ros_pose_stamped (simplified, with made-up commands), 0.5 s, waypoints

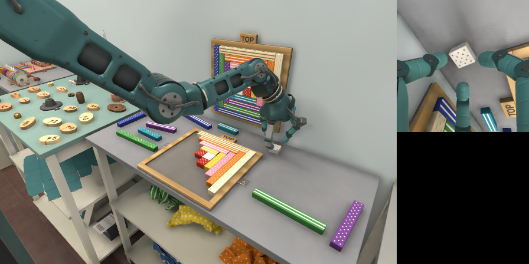R 669 94 47, 14 7 -99, -89 45 -9, 45, tips 0 -31 152, 27 15 152, -27 15 153. Base. Camera 216 -421 472, 31 80 -52, 93 -38 -3
pose: {position: {x: 0.6694, y: 0.0940, z: 0.0475}, orientation: {x: -0.526, y: 0.847, z: -0.005, w: 0.079}}
gripper: {position: 0.0449}
thumb: {thumb_x: 0.0000, thumb_y: -0.0308, thumb_z: 0.1523}
index: {index_x: 0.0267, index_y: 0.0154, index_z: 0.1522}
middle: {middle_x: -0.0266, middle_y: 0.0154, middle_z: 0.1525}
base: {forward: 0.0000, left: 0.0000, turn_left: 0.000}

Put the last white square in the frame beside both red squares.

pose: {position: {x: 0.6689, y: 0.0877, z: 0.0375}, orientation: {x: -0.539, y: 0.843, z: -0.002, w: 0.001}}
gripper: {position: 0.0448}
thumb: {thumb_x: 0.0000, thumb_y: -0.0309, thumb_z: 0.1523}
index: {index_x: 0.0271, index_y: 0.0150, index_z: 0.1521}
middle: {middle_x: -0.0263, middle_y: 0.0151, middle_z: 0.1525}
base: {forward: 0.0005, left: 0.0000, turn_left: -0.001}
